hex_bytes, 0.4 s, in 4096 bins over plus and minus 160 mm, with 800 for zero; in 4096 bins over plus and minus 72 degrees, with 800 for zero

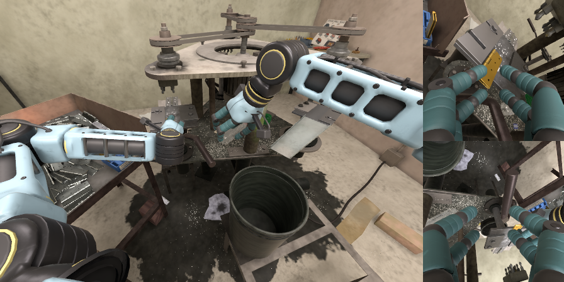R 46 276 368, -35 89 29, -89 -21 -41, 39, tips 19 -28 131, 19 28 131, -19 28 131, -19 -28 131. L -151 347 482, -24 38 89, 58 -68 45, 15, tips 19 16 130, 19 -16 130, -19 -16 130, -19 16 130. Base. Head 29 40. Camera 574, 0 65 76, 100 0 0

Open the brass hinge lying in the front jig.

800800800800800800A4A80080080080080080080080080080080080084C8BD8E27EA7CEB93FFF8007D67F380083E7E980083B7E98007C07E9800800800800800
